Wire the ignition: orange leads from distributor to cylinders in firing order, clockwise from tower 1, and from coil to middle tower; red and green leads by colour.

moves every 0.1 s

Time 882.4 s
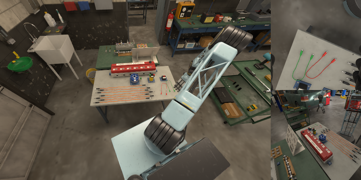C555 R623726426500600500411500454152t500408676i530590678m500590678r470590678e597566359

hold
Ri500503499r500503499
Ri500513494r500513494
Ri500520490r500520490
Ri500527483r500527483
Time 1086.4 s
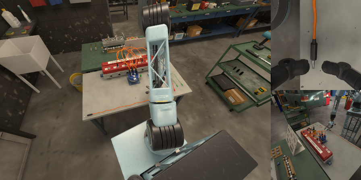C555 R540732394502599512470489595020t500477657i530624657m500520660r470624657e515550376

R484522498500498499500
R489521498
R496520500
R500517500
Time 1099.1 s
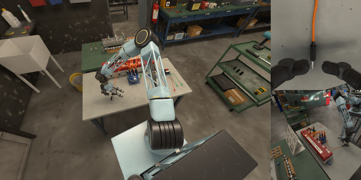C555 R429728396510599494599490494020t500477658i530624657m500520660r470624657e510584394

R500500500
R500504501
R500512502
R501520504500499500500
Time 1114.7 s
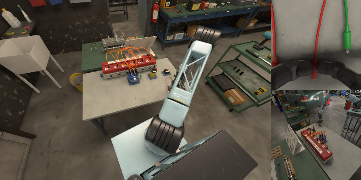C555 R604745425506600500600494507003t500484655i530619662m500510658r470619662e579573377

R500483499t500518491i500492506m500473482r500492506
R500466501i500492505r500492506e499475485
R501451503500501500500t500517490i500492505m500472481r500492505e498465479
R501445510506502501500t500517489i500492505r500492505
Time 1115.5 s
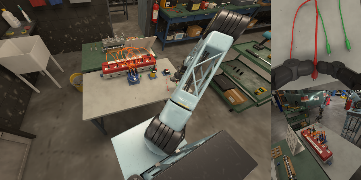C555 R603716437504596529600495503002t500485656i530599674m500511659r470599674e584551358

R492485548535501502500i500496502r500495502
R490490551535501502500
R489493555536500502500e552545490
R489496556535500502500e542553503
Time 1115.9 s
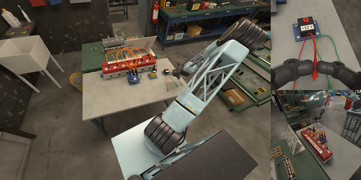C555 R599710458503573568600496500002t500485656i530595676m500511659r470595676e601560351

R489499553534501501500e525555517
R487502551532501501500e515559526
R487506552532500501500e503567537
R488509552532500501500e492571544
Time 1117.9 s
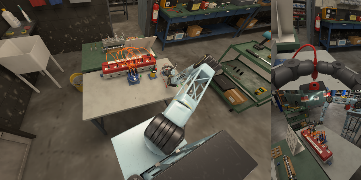C555 R591718495502504600600499498002t500485656i530595676m500511659r470595676e604612373

R500502498
R500504497502500501500
R500505497502500501500
R501505500m500472480
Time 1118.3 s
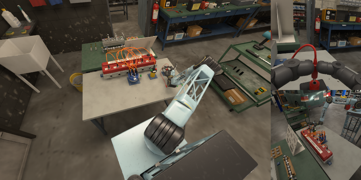C555 R591719494502502600600500498002t500485656i530595676m500511659r470595676e605615373

R500506502
R500506503
R500506503
R500505503
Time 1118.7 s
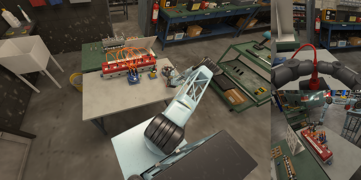C555 R592721495502501600600500498002t500485656i530595676m500511659r470595676e605618374

R500505501
R500507500
R500508500
R500510500
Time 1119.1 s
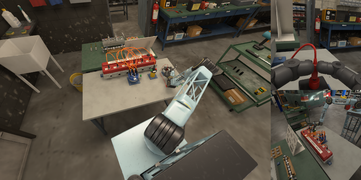C555 R592722496502501600600500498002t500485656i530595676m500511659r470595676e605619374

R500512499
hold
Rm500471479
R500509501
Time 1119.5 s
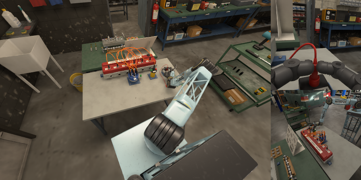C555 R592723496502501600600500498002t500485656i530595676m500511659r470595676e605620375

hold
hold
R500504501t500511493m500480487
R500501500t500503499m500494498
R499499497t500499500m500499500
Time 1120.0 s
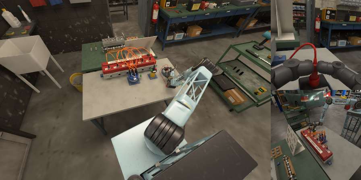C555 R592723495502502600600501498003t500484657i530595676m500511660r470595676e605619374

R499498492m500501500
R499496484t500499499
R500490477m500501499
R500474474t500496500i500508496m500505500r500509496
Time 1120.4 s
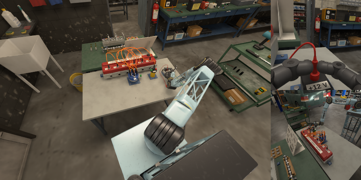C555 R591721489502502600600500498005t500483656i530595676m500512660r470595676e606616372

R500459475500500499500t500493501i500517491m500508500r500517491
R499454478495500496500t500495501i500519489r500517490e507444480
R499460481489501492500i500516489r500516489e499436481
R499469485484501489500t500499501i500512491r500514489e485433488
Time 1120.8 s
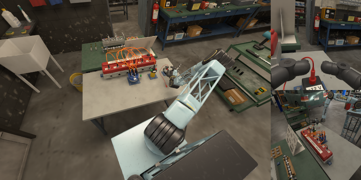C555 R591706480504508600600495497018t500478657i530614666m500519660r470613666e609595365

R497476489481502487500i500510492r500511492
R497482491479503486500r500507495
R498483490477505486500i500503497
R498484489476507487500
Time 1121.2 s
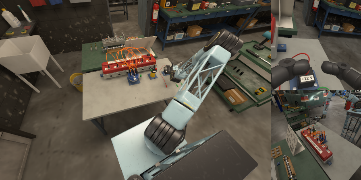C555 R591699475511533594597476497019t500477658i530624658m500520660r470624657e595570364

R497485490477507489500
R497488491479508492500
R498489492480508494500
R497490493482508496500
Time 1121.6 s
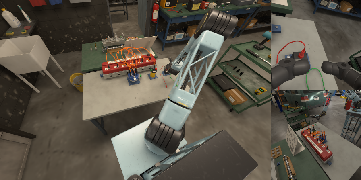C555 R590694471524555580593464497019t500477658i530624657m500520660r470624657e573552365

R497492495484507498500
R498494495486506499500
R499495496487506500500
R498494495488506500500
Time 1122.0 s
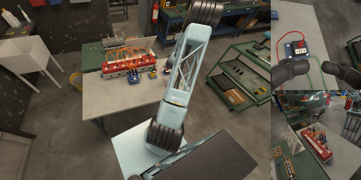C555 R590692469531569566592461496019t500477658i530624657m500520660r470624657e556544366

R498495495488505501500
R499496497488505502500
R499497497488505503500
R498497498489505503500
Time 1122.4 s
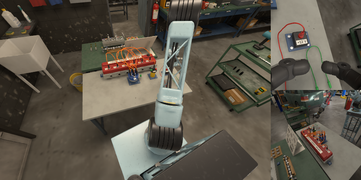C555 R590691467533579552593464496019t500477658i530624657m500520660r470624657e537543369

R498497497489505503500
R499497497489505504500e449515514
R498499497485505507500e463517514
R500500495482506510500e483519515
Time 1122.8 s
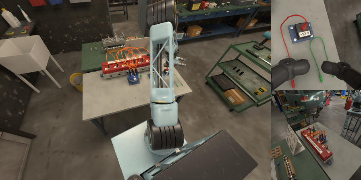C555 R589690465530588537595470496019t500477658i530624657m500520660r470624657e520547374

R501504495479506512500e505520516
R501509495478505514500e530521517
R502515495478504515500e541527520
R504522497481503514500
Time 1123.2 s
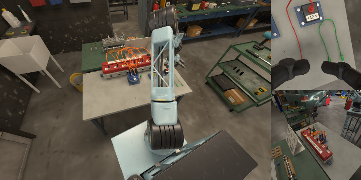C555 R589694462515599508599486495019t500477658i530624657m500520660r470624657e527556381

R502528498487502511500
R500529499493501506500
R500524499
R499514500
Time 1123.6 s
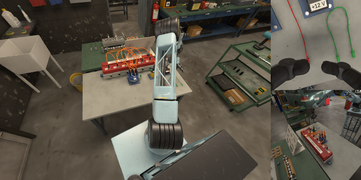C555 R589704461505600495600495494019t500477658i530624657m500520660r470624657e534567387

hold
hold
hold
hold
hold
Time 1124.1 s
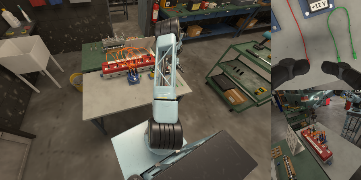C555 R589706461505600495600495494019t500477658i530624657m500520660r470624657e535567387

R500499500
hold
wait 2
R498500492500498500500
R496503483500497500500
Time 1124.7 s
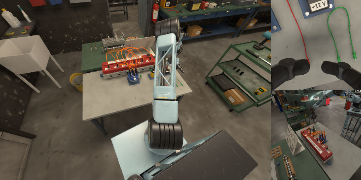C555 R589705461505600495600495495019t500477658i530624657m500520660r470624657e535567387

R493511472500497500500
R491521465500497500500
R489530460499496500500
R489535459499495500500
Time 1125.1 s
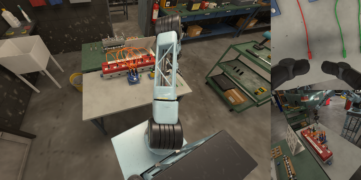C555 R586713448505600495600495500019t500477658i530624657m500520660r470624657e534562385

R492535466499496500500
R495532476500497500500
R498527487
R499521494
